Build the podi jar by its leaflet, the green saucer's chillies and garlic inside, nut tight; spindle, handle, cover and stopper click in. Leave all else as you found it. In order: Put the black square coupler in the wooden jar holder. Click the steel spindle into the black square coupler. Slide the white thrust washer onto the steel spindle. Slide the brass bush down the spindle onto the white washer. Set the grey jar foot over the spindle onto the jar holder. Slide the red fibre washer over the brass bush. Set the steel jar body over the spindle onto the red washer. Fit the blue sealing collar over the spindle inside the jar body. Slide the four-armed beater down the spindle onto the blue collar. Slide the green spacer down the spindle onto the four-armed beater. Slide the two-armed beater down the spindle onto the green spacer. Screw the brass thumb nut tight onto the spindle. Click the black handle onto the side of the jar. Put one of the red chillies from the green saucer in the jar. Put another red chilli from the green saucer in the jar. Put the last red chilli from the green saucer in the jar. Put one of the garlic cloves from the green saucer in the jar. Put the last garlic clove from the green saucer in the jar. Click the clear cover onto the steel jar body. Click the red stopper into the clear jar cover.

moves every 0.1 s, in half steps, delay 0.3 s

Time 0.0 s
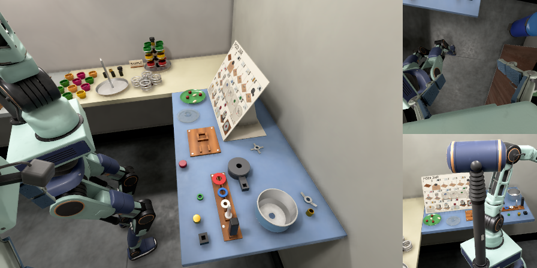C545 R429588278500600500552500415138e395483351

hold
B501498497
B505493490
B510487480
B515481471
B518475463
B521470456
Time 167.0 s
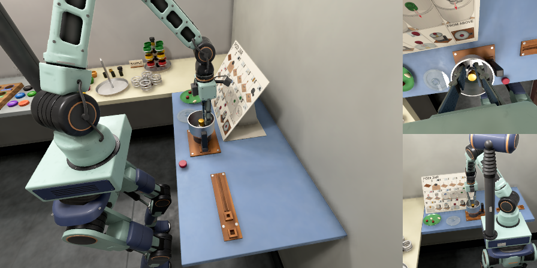C545 R500625404500600500523500403025e437493388

R483500574498516501500
R477514593500520500500
R475524603500522500500
R475528603500522500500e481542563
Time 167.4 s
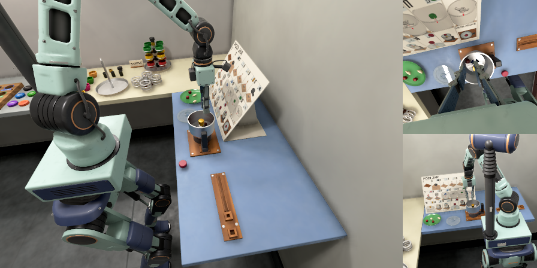C545 R498616409500600500518500402025e434491387

R475528601500522500500e480544561
R475526601502522499500e483544556
R475526601502522499500e484548552
R475528603502522501500e486554552
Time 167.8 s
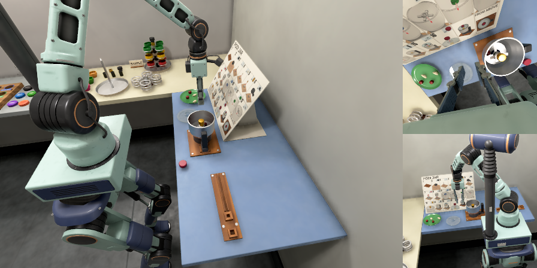C545 R493621434500600499500499400032e429501403

R475528601502522501500
R475526601502522499500
R475526603502524499500
R478526600502522501500
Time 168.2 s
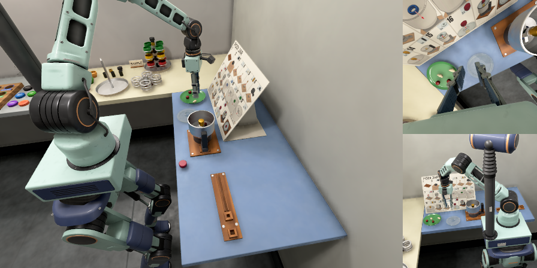C545 R488627453500600499484499401032e426510412

R478528600502522501500
R478530598502522499500
R480534586502520499500
R485536566502516501500
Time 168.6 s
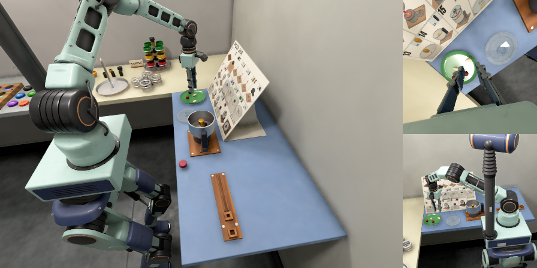C545 R482633479500600499466499406032e426529424

R493532542504510501500
R499524520
R501512504502502499500
hold
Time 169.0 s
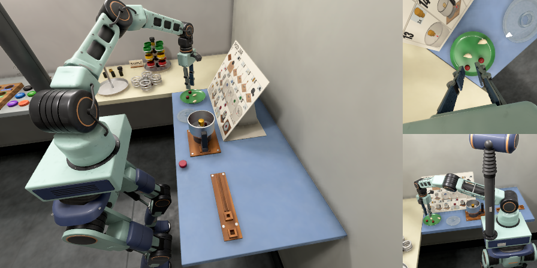C545 R478641495500600499453499412032e429543429

R500500500
hold
hold
hold
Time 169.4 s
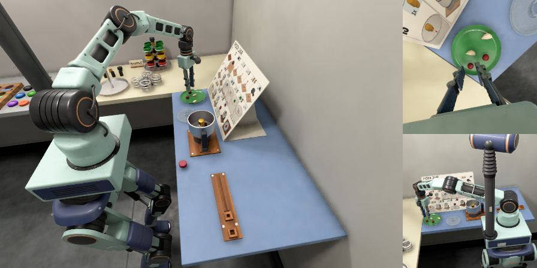C545 R478643497500600500452500412032e429544430

R500508500
R500518500e499512504
R501530498e498522508
R500534500
R500526500
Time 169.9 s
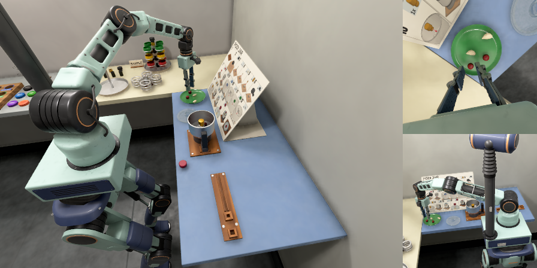C545 R478645497500600500452500412032e429545430

R502516501
hold
R500502500
R500500500500500500486
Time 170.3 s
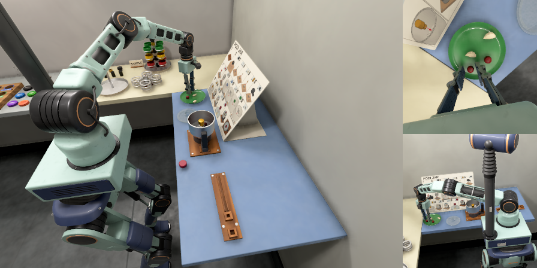C545 R478651497500600500452500412032e429549431

hold
R500500500
hold
hold
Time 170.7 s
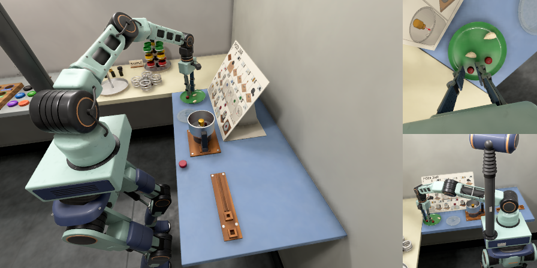C545 R478651497500600500452500412026e429549431

hold
R500490500
R500476500
R501456496500498500500
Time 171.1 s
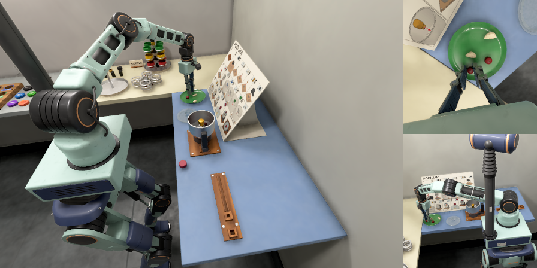C545 R478651497500600500452500412019e429549431

R501442488500494500500
R504434462500488500500
R507436434499482502500
R510450414499478502500
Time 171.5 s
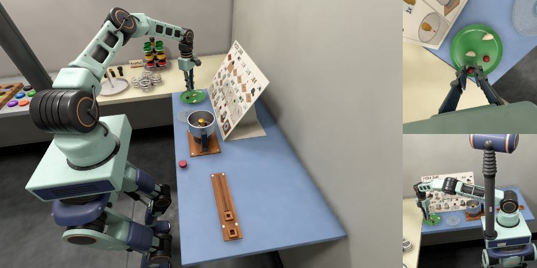C545 R478643496500600500454500411019e428543429

R510464406498478499500e479420463
R509472401498480499500e481428462
R512476400498480499500
R512478400498478499500
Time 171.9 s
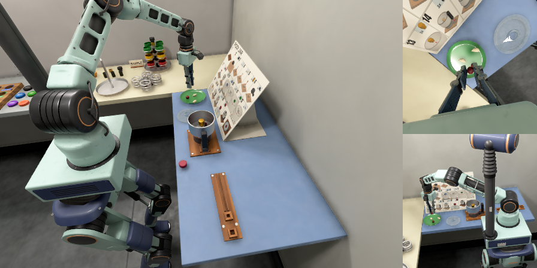C545 R480632481500600501466501406019e425528424

R511478402498478499500
R512480400498480501500
R512480400498480501500
R512478400498478499500e504454447
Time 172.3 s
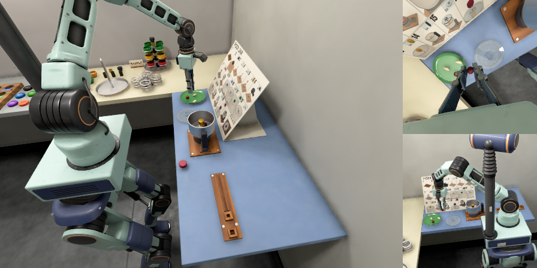C545 R482626456500600501484501401019e423508411

R510478399498478499500e502458447
R510478399498480499500
R514478400498480499500
R514480400498480501500
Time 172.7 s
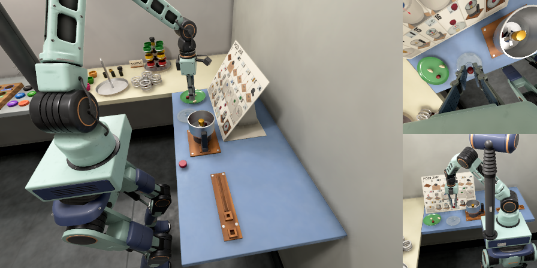C545 R484621434500600501500501400019e424497398

R511482402498480501500
R510492416498482499500
R508502430498486499500
R505512456498492499500
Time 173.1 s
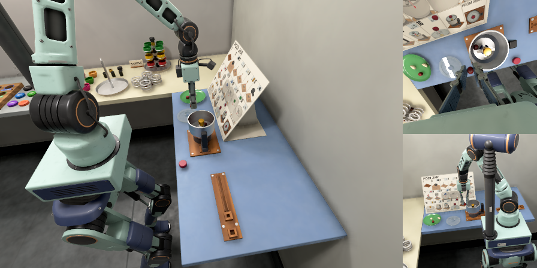C545 R486617415500600501513501401019e426490387

R503516480498496499500
R500512494
hold
R500500500
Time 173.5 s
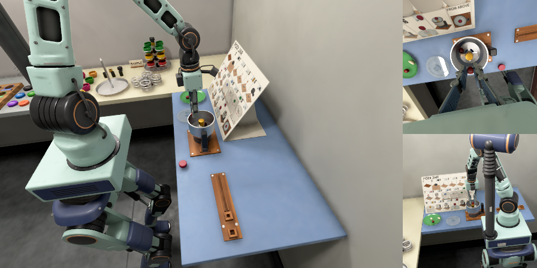C545 R488619401500600501523501403019e429487379

hold
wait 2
R500512500
R501526498
R502542499e518520534
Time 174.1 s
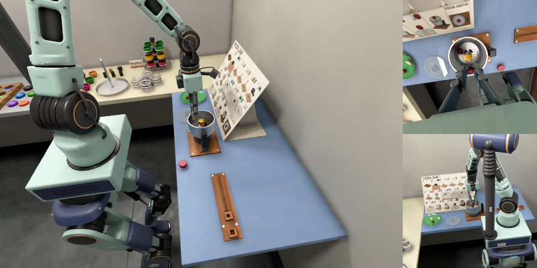C545 R488619401500600500523500403019e429487380

R502556501
R499558502
R498550499
R500534500
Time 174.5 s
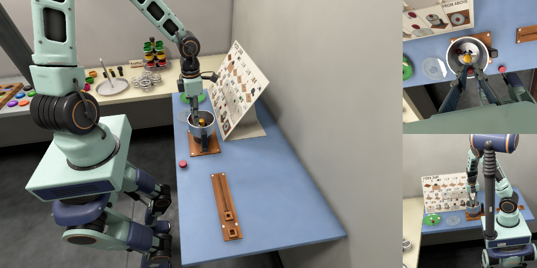C545 R488626401500600500523500403019e433491386

R500522500500500500506
R500510500
hold
hold
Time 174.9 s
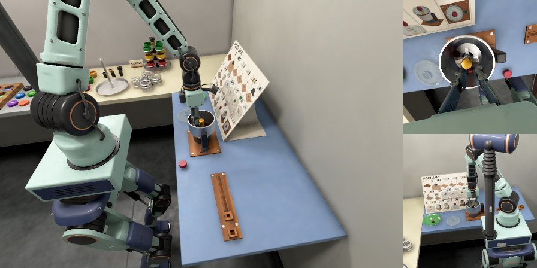C545 R488635401500600500523500403019e437494390

hold
hold
hold
R500488500
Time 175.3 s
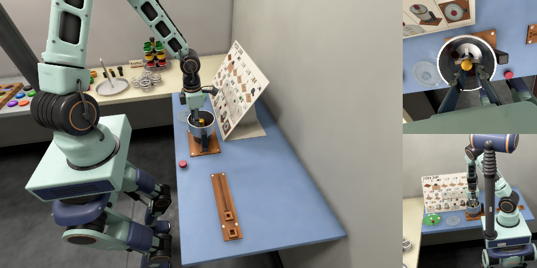C545 R488637401500600500523500403025e438495391

R500474500
R500452500
R500432500
R500426500
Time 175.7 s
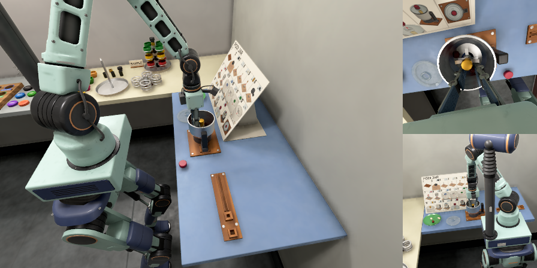C545 R488635401500600500523500403025e437493389

R498434506
R497454526
R493478552e483504516
R488504577499498502500e488520544
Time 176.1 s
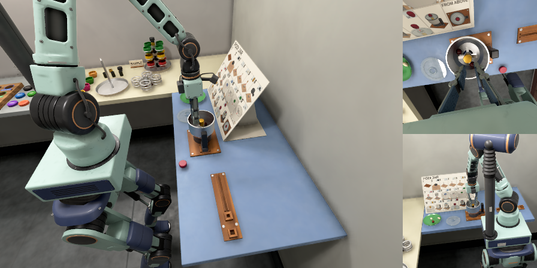C545 R488621401500600500523500403025e429487380

R485520595500498500500
R484528601500498500500
R483530603500498500508
R483530603502498501500
